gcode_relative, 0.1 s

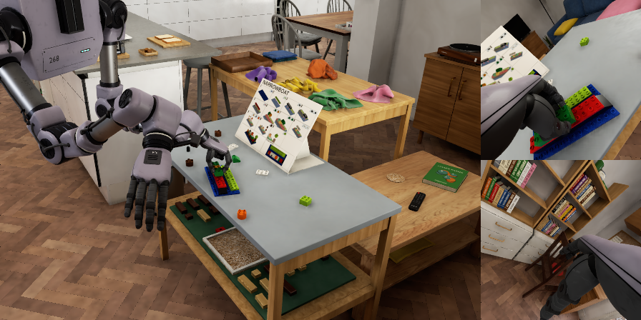R 662 -347 340, 5 -29 -96, 52 -81 27, 96, tips 15 -12 123, 26 105 124, 5 106 125, -16 106 122, -40 102 103. L 410 317 63, 0 0 -100, -75 -67 0, 26, tips 14 -26 124, 22 -67 125, 5 -67 125, -12 -43 56, -28 -40 51. Base. Camera 1171 -943 869, -42 78 -46, 88 47 1

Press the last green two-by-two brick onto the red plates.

T2 G91 G1 X0.0 Y0.0 Z0.0 A0.0 B0.0 C0.0 S10.5
